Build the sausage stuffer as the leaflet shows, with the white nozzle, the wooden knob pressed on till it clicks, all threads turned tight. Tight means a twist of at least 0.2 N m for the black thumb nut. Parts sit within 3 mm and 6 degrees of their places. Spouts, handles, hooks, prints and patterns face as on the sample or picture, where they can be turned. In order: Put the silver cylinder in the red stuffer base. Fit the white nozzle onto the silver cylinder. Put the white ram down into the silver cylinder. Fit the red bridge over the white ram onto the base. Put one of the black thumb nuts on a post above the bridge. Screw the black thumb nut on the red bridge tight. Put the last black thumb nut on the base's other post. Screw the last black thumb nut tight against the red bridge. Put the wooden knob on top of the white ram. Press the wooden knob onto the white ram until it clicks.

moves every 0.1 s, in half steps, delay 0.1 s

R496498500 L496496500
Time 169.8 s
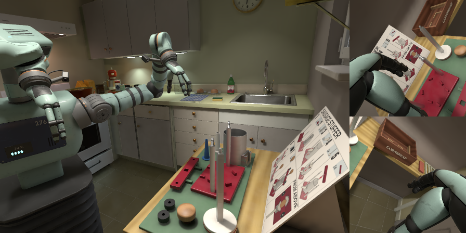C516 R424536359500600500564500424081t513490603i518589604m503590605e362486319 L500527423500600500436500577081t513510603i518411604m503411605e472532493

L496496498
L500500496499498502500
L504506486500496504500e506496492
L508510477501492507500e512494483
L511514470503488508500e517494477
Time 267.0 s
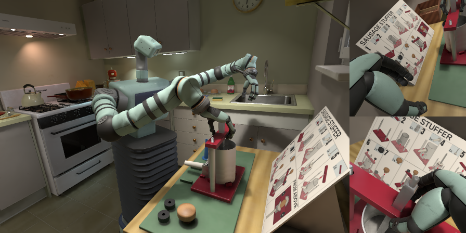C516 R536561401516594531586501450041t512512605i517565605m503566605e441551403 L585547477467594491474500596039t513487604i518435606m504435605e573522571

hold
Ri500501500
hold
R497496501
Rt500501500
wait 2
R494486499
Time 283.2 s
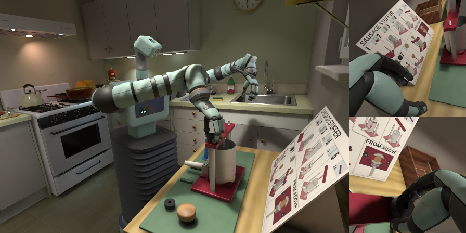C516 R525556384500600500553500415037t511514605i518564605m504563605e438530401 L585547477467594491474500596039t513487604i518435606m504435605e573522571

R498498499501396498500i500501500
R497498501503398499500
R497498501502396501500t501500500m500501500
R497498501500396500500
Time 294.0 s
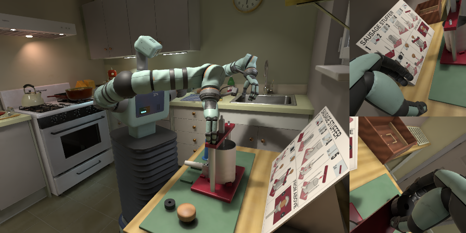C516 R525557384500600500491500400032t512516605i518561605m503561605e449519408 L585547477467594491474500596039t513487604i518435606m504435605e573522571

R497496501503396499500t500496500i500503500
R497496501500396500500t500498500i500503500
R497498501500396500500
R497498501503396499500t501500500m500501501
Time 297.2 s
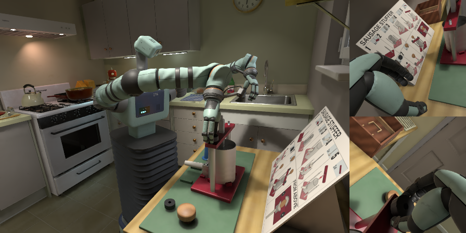C516 R525557384500600500452500412029t512517604i517560605m503559605e462515418 L585547477467594491474500596039t513487604i518435606m504435605e573522571

R496496500500496500500t501506499i500497500m500499500
R496496500500490500500t500499500i500501500m500501500
R496496498500466500500t500498500
R496498498500430500500t500497500i500502500m500502500
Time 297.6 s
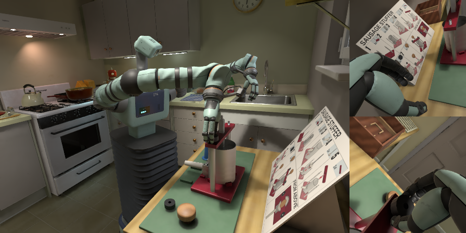C516 R525557384500600500459500409030t512517604i518560605m503559605e459516416 L585547477467594491474500596039t513487604i518435606m504435605e573522571

R496498500502404501500t500497500i500502500m500503500
R496496500503398499500t500497500i500503500m500504500
R497496501501396498500i500503500
R497496501501396498500t500499500m500503500
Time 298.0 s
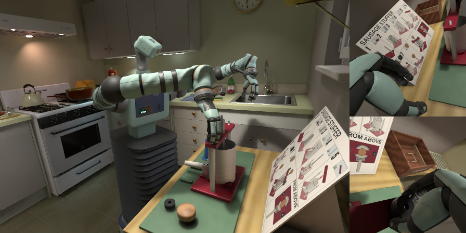C516 R525557384499600500528501404036t512514604i518563605m503563605e442523404 L585547477467594491474500596039t513487604i518435606m504435605e573522571

R497496501501396498500i500502500
R497498501501396498500t501500500
R497498501501396498500
R498498499502396501500
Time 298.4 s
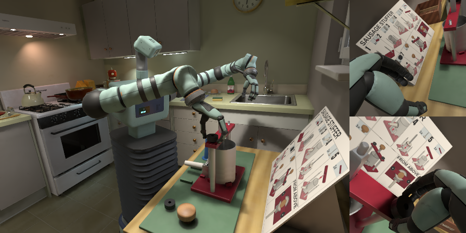C516 R525557384499600500588500452039t512513604i518565605m503565605e433533399 L585547477467594491474500596039t513487604i518435606m504435605e573522571

R498498499502396501500
R497498501501396498500
R497498503501400498500t500505500i500495500m500496500
R498498504500404500500
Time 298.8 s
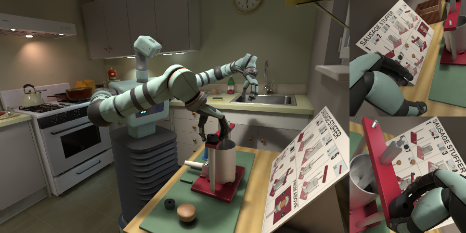C516 R525557384499600500596500529039t513513604i518565605m503565605e443536403 L585547476467594491474500596039t513487604i518435606m504435605e573522571

R498496504500430500500t500505500i500495500m500496500
R498498505498472499500i500499500m501500500
R495496502497522501500t500509498i500495499m500498499
R494496499499568502500t501517496i500491498m500496499
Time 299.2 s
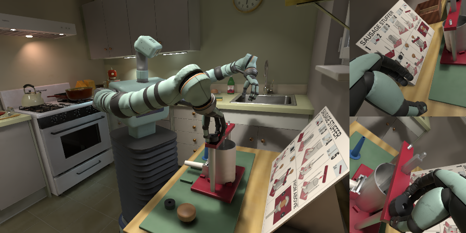C516 R526557384500600500579500562032t513516605i518560605m504561605e450534406 L586547477467594491474500596039t513487604i518435606m504435605e573522572

R493498501500594500500t502520495i500489497m500495499
R495498502498602499500i499488497m500495499
R498498504498604499500
R499498502500604500500t504515496i499488497
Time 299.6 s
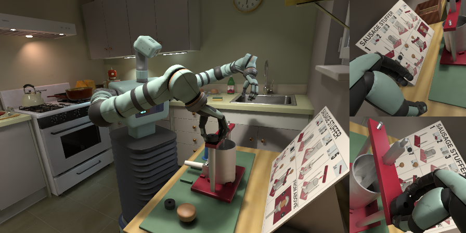C516 R525557384499600500600501496027t510520604i518560605m503559604e434534400 L585547476467594491474500596039t513487604i518435606m504435605e573522572

R499498502501602498500t504514497i500491498m500497499
R499498502498604499500t505512498i500492499
R500496500500604500500t505511498i499493499m500498500
R500496500500604500500t507509499i499494499
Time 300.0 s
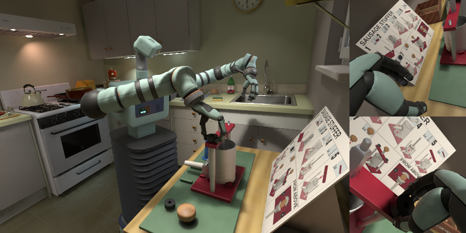C516 R525557384500600501568501427027t508519604i519559605m503559604e437525401 L585547477467594491474500596039t513487604i518435606m504435605e573522571

R498498499499606502500t509507499i499496499m500499500
R499496502499606502500t510505500i499497499m500501500
R499496502497600503500t507504499i499498499
R500494500497592503500t506504500i499498500m500502501
